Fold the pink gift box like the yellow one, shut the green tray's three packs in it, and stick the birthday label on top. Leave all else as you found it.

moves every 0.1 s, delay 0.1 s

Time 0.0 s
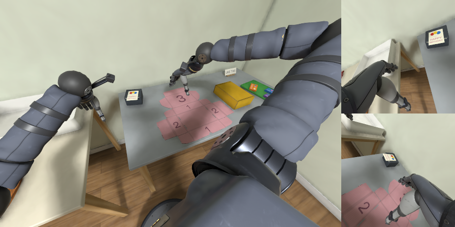C546 R512585380500600500428500570096t515488623i521606624m504606625r487607622l472604602e594516321 L417592342500600500572500431096t515512623i521394624m504394625r487393622l472396602e406571254 E455545

hold
E510502
E534507
E568514
E600521
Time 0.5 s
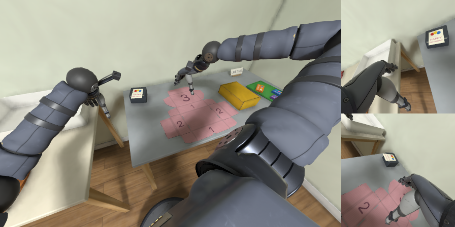C547 R529585378500600500437500577096t515488623i521606624m504606625r487607622l472604602e604516309 L431592351500600500564500423096t515512623i521394624m504394625r487393622l472396602e409570265 E461547

E620525
E625526
E612524
E584518
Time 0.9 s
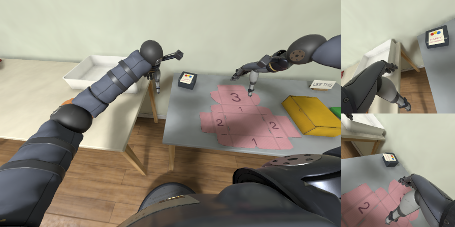C553 R598583347500600500483500598096t515488623i521606624m504606625r487607622l472604602e629514251 L499590372500600500518500402096t515512623i521394624m504394625r487393622l472396602e438568307 E490553

hold
hold
hold
hold
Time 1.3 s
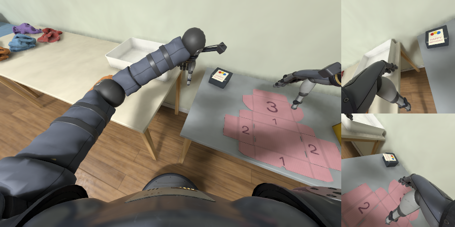C555 R616582330500600500499500600096t515488623i521606624m504606625r487607622l472604602e631513230 L522589371500600500501500400096t515512623i521394624m504394625r487393622l472396602e451568317 E500555

hold
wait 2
R500498500 L500498500
R500493500e500493500 L500493500e500493500
R500484500e500484500 L500485500e500485500
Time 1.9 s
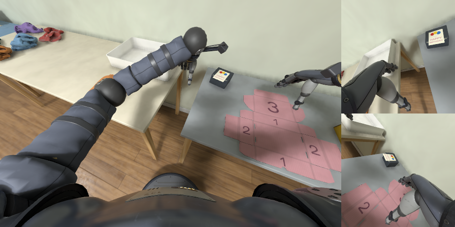C555 R616582330500600500500500600096t515488623i521606624m504606625r487607622l472604602e631513229 L523589371500600500501500400096t515512623i521394624m504394625r487393622l472396602e452567317 E500555

R500477500e500479500 L499477500e500478500
R499474499e500478499 L499474499e500476500
R499474500e500478499 L500474499e500476500
R500478500e500478500 L500478500e500478500
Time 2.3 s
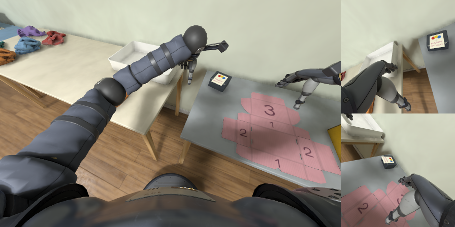C555 R616580330500600500500500600096t515488623i521606624m504606625r487607622l472604602e631513229 L523587371500600500501500400096t515512623i521394624m504394625r487393622l472396602e452567317 E500555

R500485500e500479502 L500485500e499482499
R500493500e500487501
L500499500
hold
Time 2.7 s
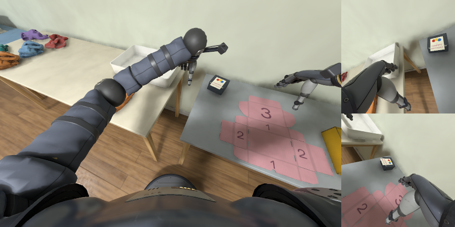C555 R616582330500600500499500600096t515488623i521606624m504606625r487607622l472604602e631513230 L523589371500600500501500400096t515512623i521394624m504394625r487393622l472396602e452568317 E500555

hold
hold
hold
L498501500
L494505499499501498500
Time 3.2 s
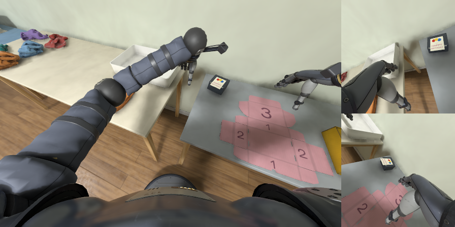C555 R616582330500600500499500600096t515488623i521606624m504606625r487607622l472604602e631513230 L522589371500600500501500400096t515512623i521394624m504394625r487393622l472396602e452568317 E500555

L488510498497502497500e488516497
L482515497495503496500e483522495
L475519495495503494500e475530491
L467523494495503493500e469535487
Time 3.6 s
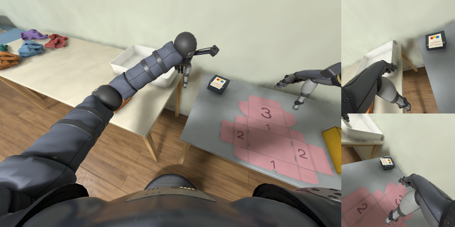C555 R616582330500600500499500600096t515488623i521606624m504606625r487607622l472604602e631513230 L516595369506600494497494400096t515512623i521394624m504394625r487393622l472396602e444577315 E500555

L460526492495503493500e465539482
L453527490496502493500e462541476
L446528487498501494500e458541469
L441527483499501496500e456538463
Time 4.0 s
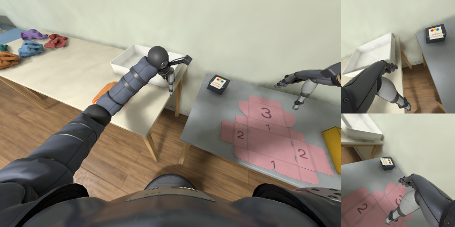C555 R616582330500600500499500600096t515488623i521606624m504606625r487607622l472604602e631513229 L496606364516598489493490401096t515512623i521394624m504394625r487393622l472396602e427594305 E500555

L437525479500501497500e456534458
L436522476502501499500e457529454
L437518474503500502500e459523452
L441514471504501505500e462515453
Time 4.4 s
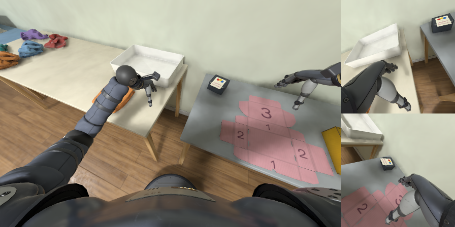C555 R616582330500600500499500600096t515488623i521606624m504606625r487607622l472604602e631513230 L469616354518598491492493401096t515512623i521394624m504394625r487393622l472396602e409607285 E500555

L446510471504501507500e465509455
L453506472504502508500e469503459
L461503474503502508500e474499465
L470500477503502507500e479497471
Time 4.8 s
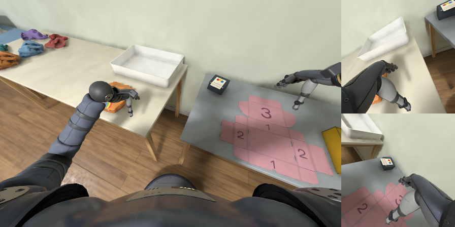C555 R616582330500600500499500600096t515488623i521606624m504606625r487607622l472604602e631513230 L448619343507600497490498401096t515512623i521394624m504394625r487393622l472396602e395609267 E500555

L478499482502502506500e484497478
L485499488501502505500e489497486
L492499494501501503500
hold
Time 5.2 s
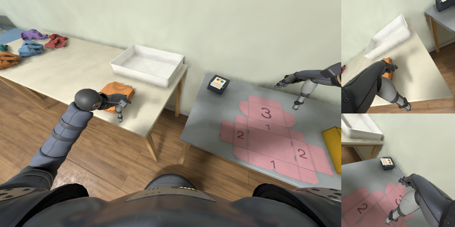C555 R616582330500600500499500600096t515488623i521606624m504606625r487607622l472604602e631513230 L441619337500600500487500401096t515512623i521394624m504394625r487393622l472396602e390608260 E500555

R500500500 L499500500
L500500500
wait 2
R499502500
R497505500499499500500e503506502
R494511499498497500500e507513504
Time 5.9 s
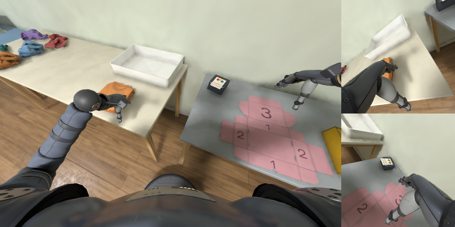C555 R616582330500600500499500600096t515488623i521606624m504606625r487607622l472604602e631513230 L441619337500600500487500401096t515512623i521394624m504394625r487393622l472396602e390608259 E500555

R491516499497496500500e509518506
R488520499496495500500e510522509
R484523500496495500500e512529510
R482526501496494500500e512535513
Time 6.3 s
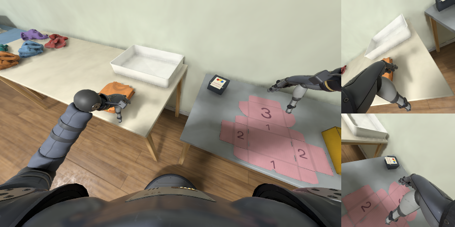C555 R611590329500600495493505600096t515488623i521606624m504606625r487607622l472604602e636523233 L441619337500600500487500401096t515512623i521394624m504394625r487393622l472396602e390608259 E500555

R479529501496493500500e512540513
R476530501497493500500e510545514
R474528502498493499500e508548514
R472527503498493499500
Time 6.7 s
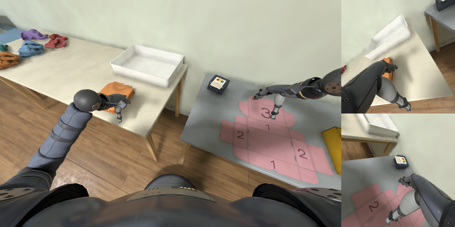C555 R602602329501599490483510598096t515488623i521606624m504606625r487607622l472604602e640542240 L441619337500600500487500401096t515512623i521394624m504394625r487393622l472396602e390608259 E500555

R470525504499494499500
R469524505500495499500
R469520506502497499500e491554518
R468517507503498499500e487555517
